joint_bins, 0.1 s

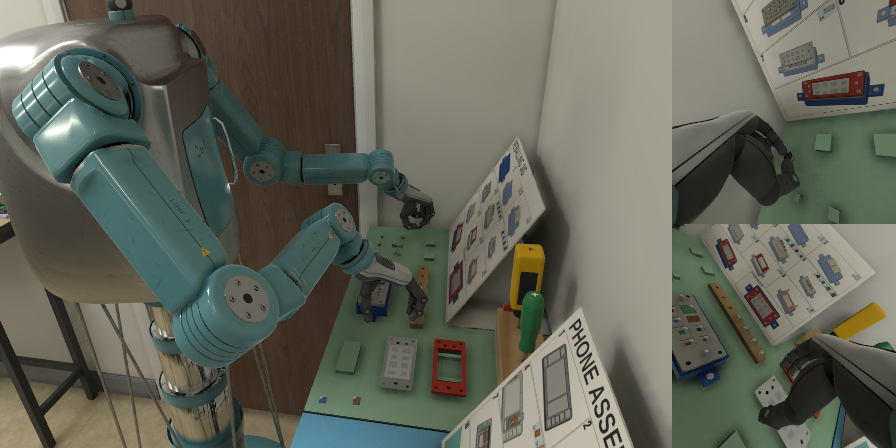R joints 38 31 -73 106 9 -74 69, 423 -97 71, 0 0 -100, 100 8 0, 64, tips 15 7 124, 21 86 125, 4 86 125. L joints 25 12 -11 69 -9 -60 43, 553 320 25, 1 1 -100, -86 -50 -1, 2, tips 18 -33 106, 19 -58 108, 7 -44 65. Torso joints 459. Base. Camera 328 -820 624, 1 89 -45, 100 -4 -6

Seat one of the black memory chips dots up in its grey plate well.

128 128 128 128 128 128 128 171 128 128 128 128 128 128 128 128 128 126 126 117 134 118 108 161 0 128 128 128 128 128 128 128 128 128 128 128 128 128
